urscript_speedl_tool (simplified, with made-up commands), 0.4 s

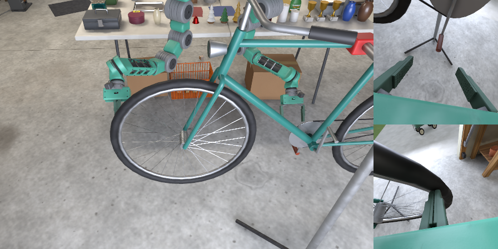R -295 834 911, 5 58 -82, -100 0 -6, 0. L 582 1075 1177, 4 72 -69, -100 0 -6, 104. Base. Camera 1700, 0 69 73, 100 0 0

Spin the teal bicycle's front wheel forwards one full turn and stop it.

right: speedl(in_tool([-0.193, 0.053, 0.135, 0.00, -0.17, 0.00]), a=5)
right: rq_move(255)
left: speedl(in_tool([0.000, 0.000, 0.000, 0.00, 0.00, 0.00]), a=5)
left: rq_move(0)
set_base([0.000, 0.000, 0.000])
